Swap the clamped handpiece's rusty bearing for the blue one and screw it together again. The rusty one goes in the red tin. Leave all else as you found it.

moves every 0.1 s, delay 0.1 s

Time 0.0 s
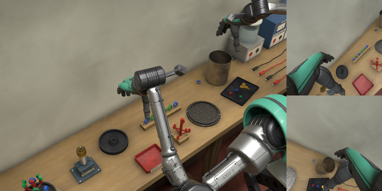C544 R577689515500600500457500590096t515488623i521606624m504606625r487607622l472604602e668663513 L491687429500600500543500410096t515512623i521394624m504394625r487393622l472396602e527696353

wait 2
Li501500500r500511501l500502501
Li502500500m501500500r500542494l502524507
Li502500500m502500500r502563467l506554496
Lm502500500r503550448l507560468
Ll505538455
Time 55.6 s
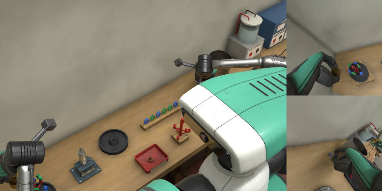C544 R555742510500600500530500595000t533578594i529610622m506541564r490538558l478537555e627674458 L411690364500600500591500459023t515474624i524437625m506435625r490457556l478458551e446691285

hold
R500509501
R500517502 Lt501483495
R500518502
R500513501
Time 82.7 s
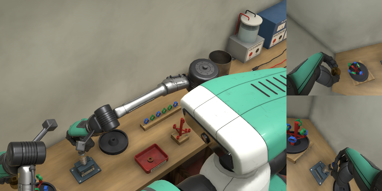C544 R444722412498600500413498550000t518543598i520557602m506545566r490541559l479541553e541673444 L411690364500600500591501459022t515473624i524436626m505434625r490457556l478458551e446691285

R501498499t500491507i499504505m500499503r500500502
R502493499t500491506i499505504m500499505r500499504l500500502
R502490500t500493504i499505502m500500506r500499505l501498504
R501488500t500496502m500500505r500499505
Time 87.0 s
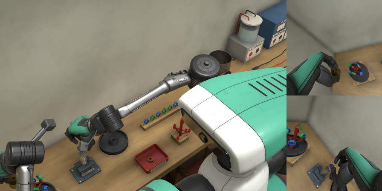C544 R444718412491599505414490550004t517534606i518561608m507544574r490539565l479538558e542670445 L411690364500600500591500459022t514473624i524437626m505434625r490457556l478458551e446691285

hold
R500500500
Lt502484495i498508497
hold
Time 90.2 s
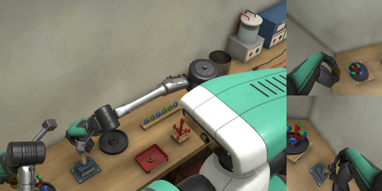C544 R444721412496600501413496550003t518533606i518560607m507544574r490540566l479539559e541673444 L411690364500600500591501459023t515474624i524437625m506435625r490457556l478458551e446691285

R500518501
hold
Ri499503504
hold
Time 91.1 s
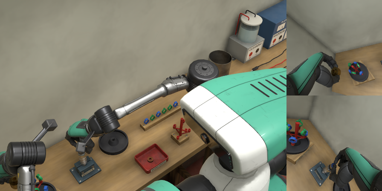C544 R444722412497600500413497550004t518533606i518560607m507544574r490540566l479539559e541674444 L411690364500600500591501459023t514474624i524437625m506435625r490457556l478458551e446691285

R500515501498500494500
R500516501498500495500 Lt502483495i499506498
R500517501i498506505
R500518501
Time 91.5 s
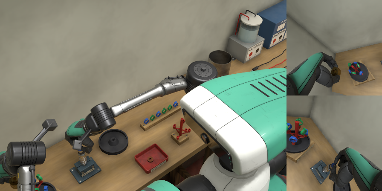C544 R444723412502600498413503550004t518533606i518560607m507544574r490540566l479539559e539674443 L411690364500600500591501459023t515474624i524437625m506435625r490457556l478458551e446691285

R500518501t501496503
R500517501
Ri498507505
hold
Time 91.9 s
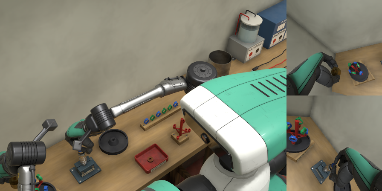C544 R444724412502600498413503550004t518533605i518560607m507544574r490540566l479539559e539675443 L411690364500600500591501459023t515474624i524437625m507435625r490457556l478458551e446691285

Ri498507506
Ri498508506
R501517501
R501518501500500499500
R501519501501500499500t501497503i498508506
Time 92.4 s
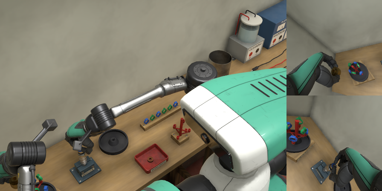C544 R444724412502600498413503550004t518533604i518560607m507544574r490540566l479539559e539675443 L411690363500600500591501459023t515474624i524437625m507435625r490457556l478458551e446691285

R501520501501500499500t500497503
R501520502i498508506
R501521502
R500522502i498509506
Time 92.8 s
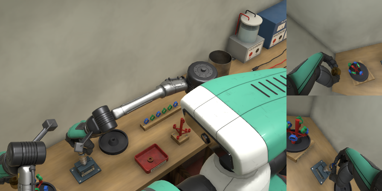C544 R444725412501600499413501550004t518533603i518561607m507544574r490540566l479539559e540675443 L411690363499600500591501459023t515474624i524437625m507435625r490457556l478458551e446691285

R500523502
hold
Rt500498504i497509508
R497502502500500500500
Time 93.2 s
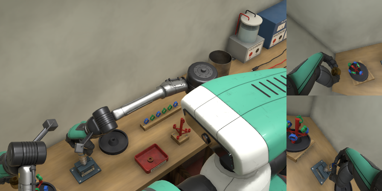C544 R444726412500600499413501550004t517533603i518560606m507544574r490540566l479539559e540675443 L412690363499600500591501459023t515474624i524437625m507435625r490457556l478458551e446691285

Ri497510508
Rt500499501
R501504500500500499500t500500501i501495496
Ri502492494
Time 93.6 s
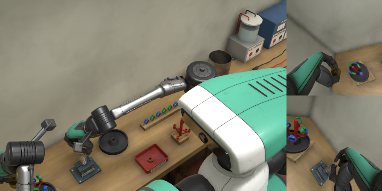C544 R443725412500600499413501550010t517532605i516570614m507544574r490540566l479539559e540675443 L411690364500600500591500459023t515474624i524437625m507435625r490457556l478458551e445691285

Rt500500502
Ri501497498
Rt500500501
hold
Rt501500500
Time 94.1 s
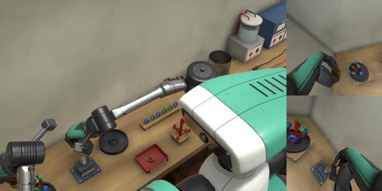C544 R443725412501600499413501550004t517533605i518562608m507544574r490540566l479539559e540675443 L411690364500600500591500459023t515474624i524437625m507435625r490457556l478458551e446691285

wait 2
R501503501500501499500
R502503501
R501505501t500499501
R501508501
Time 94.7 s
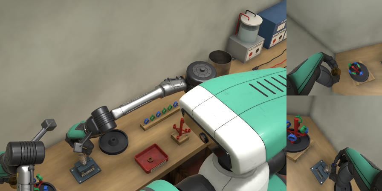C544 R444725412501600499414502550003t518534604i518562608m507544574r490540566l479539559e540675443 L411690364500600500591500459023t515474624i524437625m507435625r490457556l478458551e446691285

R501510501t499499501
R501511501i500499499
R500513502
R500515502i500498499
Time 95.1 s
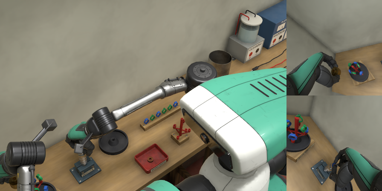C544 R444726412501600498414501550003t518535602i518563608m507544574r490540566l479539559e540675443 L411690364500600500591500459023t515474624i524437625m507435625r490457556l478458551e446691285

R500517502
R499517503t500497505i500497500
R499517503i500496500
R499517503501500498500t500496507i500495500 Lt503483496i499506499m499511496
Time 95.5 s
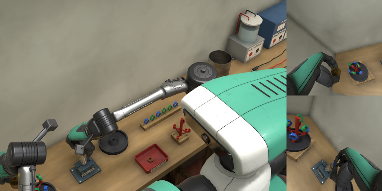C544 R444727411500600498413501550003t517535599i518563608m507544574r490540566l479539559e540676443 L412690363499600500591501459023t515474624i524437625m507435625r490457556l478458551e446691285

hold
Rt500495507m499500501
R499514503i501494498
R499506503499500498500t500495508 Lt500484495i498507498m500510496
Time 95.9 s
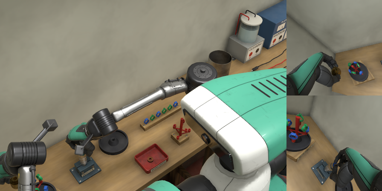C544 R444727411501600499413501550003t517535600i518563609m506544574r490540566l479539559e539676443 L411690363499600500591501459022t517473624i525436626m506435625r490457556l478458551e446691285

R500500503t500495508
R502497502500500498500
R503496501i500496498
Lt499484496
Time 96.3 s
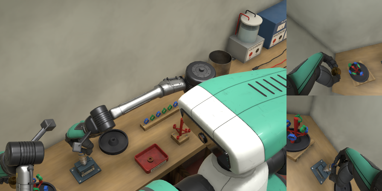C544 R444725412503600498413504550005t518532606i518560608m506544574r490540566l479539559e539675443 L410690364500600500591500459022t517473624i524436626m506435625r490457556l478458551e445691285

R502499499t500498502
Rt500499501
Rt500499500
Rt500500499 Lt499483495i499506498
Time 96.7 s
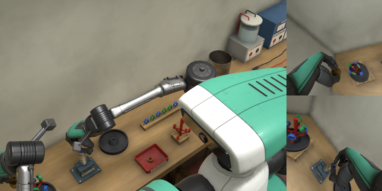C544 R444725412503600499414504550006t517531607i518561608m506544574r490540566l479539559e539674443 L411690364500600500591500459023t516474624i524437626m506435625r490457556l478458551e445691285

Rt500501499
R502500499
Rt500502500
R502499499
R502497498
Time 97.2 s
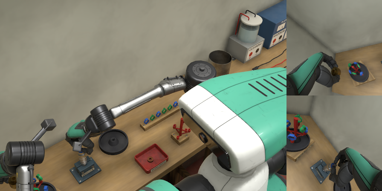C544 R444725412503600499413504550005t517532606i518561608m506544574r490540566l479539559e539674443 L411690364500600500591500459022t515474624i524437625m506435625r490457556l478458551e446691285

R501496498i500496497
hold
Ri500497498
Ri499502501
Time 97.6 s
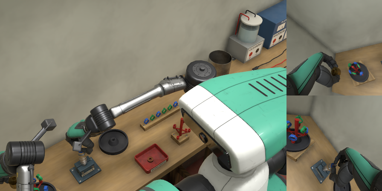C544 R444724412503600498413504550003t517533606i519558606m506544575r490540566l479539559e539674443 L411690364500600500591500459022t515474624i524437625m506435625r490457556l478458551e446691285

hold
hold
R501502500i500501501
R501505500
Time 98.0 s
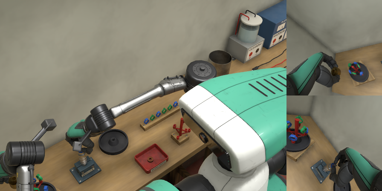C544 R444724412503600499413504550004t517533606i518560607m506544575r490540566l479539559e539674443 L411690364500600500591500459022t515474624i524437625m506435625r490457556l478458551e446691285

R500507500
R500508500
R501509499i499502502
R501511499
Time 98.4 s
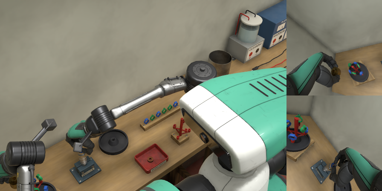C544 R444725412502600499413503550003t517533606i519559606m506544575r490540566l479539559e539674443 L411690364500600500591500459022t515474624i524437625m506435625r490457556l478458551e446691285

R501514499
R501516500i499503504
R501518500t501498502
R500520500i499503505
